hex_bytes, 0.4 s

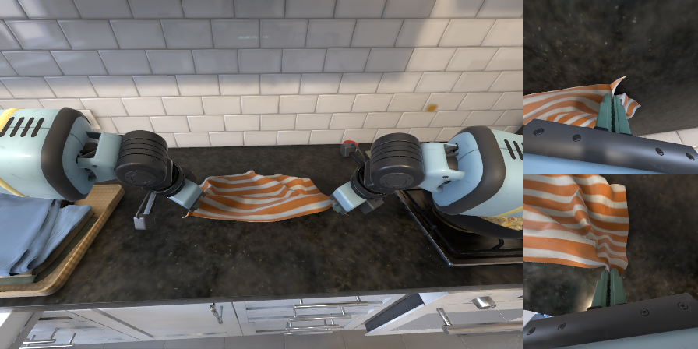R 201 387 311, -7 94 33, 87 -11 48, 3. L -176 386 316, 8 94 32, -87 -9 48, 2. Base. Head 0 42. Camera 1410, 0 67 74, 100 0 0

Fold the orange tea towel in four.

6507178B083C77485CFFF9C37238A984E8677C1FFF800800800800800
